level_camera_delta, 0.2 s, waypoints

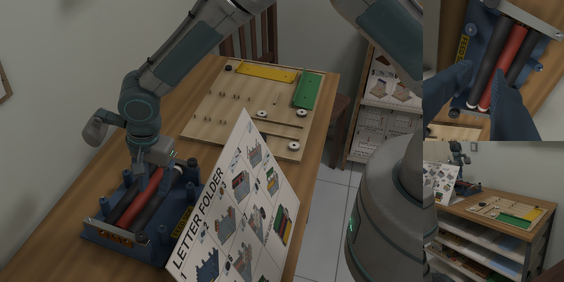R -163 682 652, -9 99 7, -94 -11 31, 31. Base. Camera 816, -2 65 76, 100 3 0

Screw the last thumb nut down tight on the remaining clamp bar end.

R508499562500459497500 B500500500
